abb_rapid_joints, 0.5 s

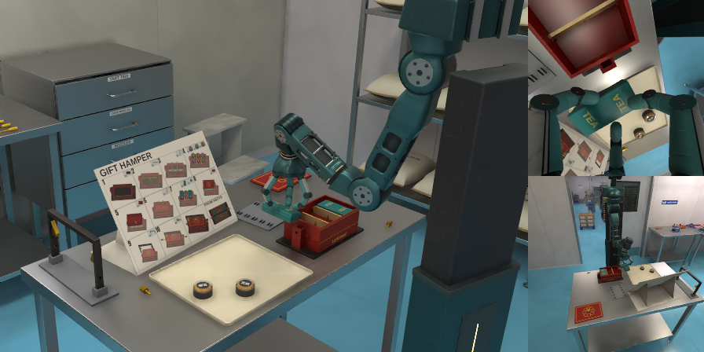R joints -26 11 111 -27 -109 -127, 401 132 142, -17 12 -98, -75 63 21, 48, tips 0 -36 143, 23 13 137, -30 17 140. Torso joints 824. Base. Camera -916 1076 936, 77 -50 -40, -53 -84 4
MoveAbsJ [-25.8,11.5,111.0,-27.3,-108.9,-126.5], vmax, fine, tool0;
g_MoveTo 48.0;
Set_thumb [0.0,-35.6,142.6];
Set_index [23.3,13.4,137.1];
Set_middle [-29.8,17.2,139.9];
Set_torso [824.2];
Set_base [0.0,0.0,0.0];

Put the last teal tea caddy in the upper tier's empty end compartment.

MoveAbsJ [-8.1,6.6,117.9,-19.6,-106.3,-139.8], vmax, fine, tool0;
g_MoveTo 32.8;
Set_thumb [0.0,-30.1,140.1];
Set_index [23.1,13.7,136.7];
Set_middle [-25.3,13.2,138.0];
